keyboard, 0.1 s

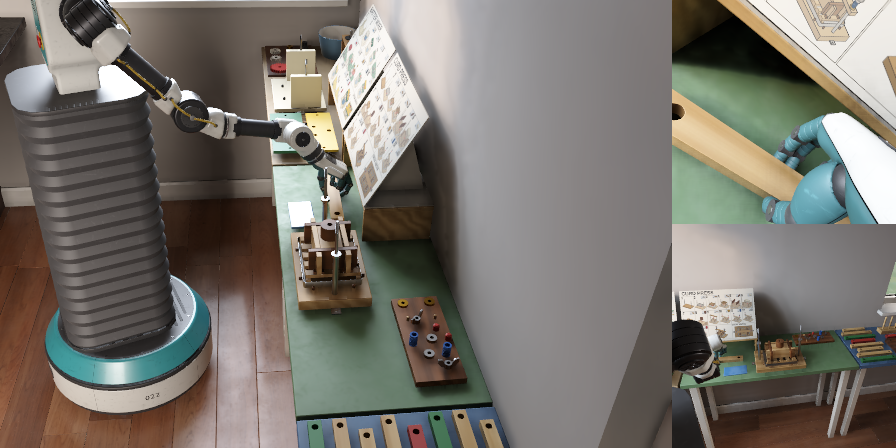R 29 1178 1869, 0 100 0, 100 0 9, 32, tips 15 23 124, 24 70 126, 7 70 125, -10 41 57, -22 41 51. Base. Camera 1195, 2 57 82, 100 -3 0

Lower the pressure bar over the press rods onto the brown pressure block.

> a4 r8 s1 x15
